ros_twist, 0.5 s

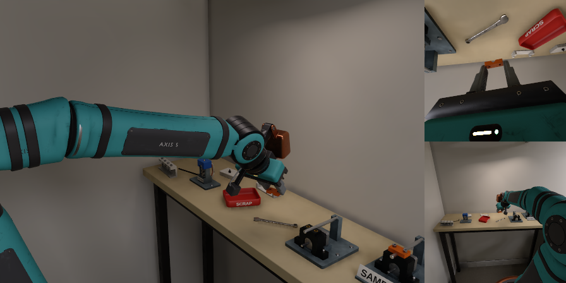R 443 -351 98, 57 -36 -74, 53 85 0, 35. Camera -504 -324 526, 94 13 -31, 13 -99 -1

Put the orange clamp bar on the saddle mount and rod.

twist: {linear: {x: -0.196, y: -0.109, z: 0.006}, angular: {x: 0.00, y: -0.02, z: -0.37}}
gripper: {position: 0.025}
